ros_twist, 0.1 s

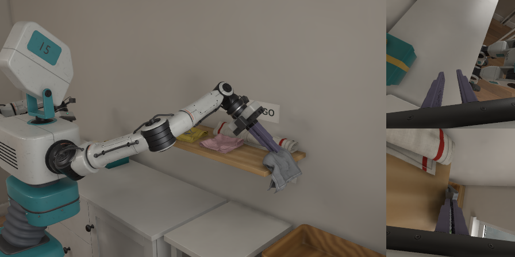R 555 -659 386, 27 -68 -69, 0 -71 70, 5. L 389 377 207, 5 -53 -85, -82 -50 26, 30. Base. Camera -529 -1360 839, 68 68 -29, 71 -71 -1

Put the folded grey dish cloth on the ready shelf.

right_twist: {linear: {x: 0.005, y: 0.138, z: -0.011}, angular: {x: 0.15, y: -0.01, z: 0.04}}
right_gripper: {position: 0.006}
left_twist: {linear: {x: 0.000, y: 0.000, z: 0.000}, angular: {x: 0.00, y: 0.00, z: 0.00}}
left_gripper: {position: 0.030}
cmd_vel: {linear: {x: 0.000, y: 0.000}, angular: {z: 0.00}}
